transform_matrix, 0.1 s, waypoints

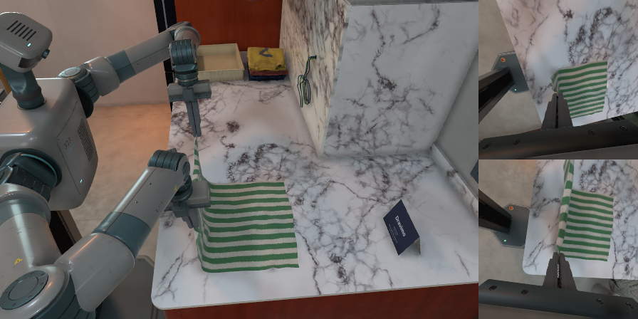R 452 -207 214, 9 23 -97, 100 -1 9, 4. L 452 136 251, 9 -24 -97, 100 -1 9, 2. Base. Camera 548 -807 959, 3 75 -66, 100 -5 -1
right matrix: -0.011 0.996 0.092 0.452 0.972 -0.011 0.235 -0.207 0.235 0.092 -0.968 0.214; gripper: 0.004
left matrix: 0.032 0.996 0.086 0.452 0.972 -0.011 -0.235 0.136 -0.233 0.091 -0.968 0.251; gripper: 0.002
base: 0.000 0.000 0.000

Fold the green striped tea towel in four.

right matrix: -0.006 0.997 0.077 0.494 0.973 -0.012 0.232 -0.208 0.232 0.077 -0.970 0.197; gripper: 0.005
left matrix: 0.027 0.997 0.074 0.505 0.974 -0.010 -0.228 0.134 -0.227 0.078 -0.971 0.229; gripper: 0.000
